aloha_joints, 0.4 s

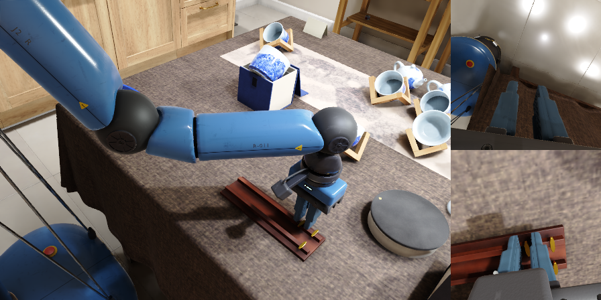R joints 41 24 70 0 -94 -41, 461 -542 812, 0 0 -100, 1 -100 0, 15. L joints 36 -6 117 0 -111 -114, 331 399 858, 0 0 -100, 98 21 0, 22. Torso joints 700. Base. Camera 22 -744 1383, 53 53 -66, 73 -68 4
[0.633, -0.096, 2.042, 0.002, -1.945, -1.989, 0.24, 0.709, 0.423, 1.224, 0.002, -1.649, -0.716, 0.16, 0.700, 0.000, 0.000, 0.000]

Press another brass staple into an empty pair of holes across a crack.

[0.633, -0.096, 2.042, 0.002, -1.945, -1.989, 0.24, 0.709, 0.423, 1.222, 0.002, -1.648, -0.716, 0.00, 0.700, 0.000, 0.000, 0.000]
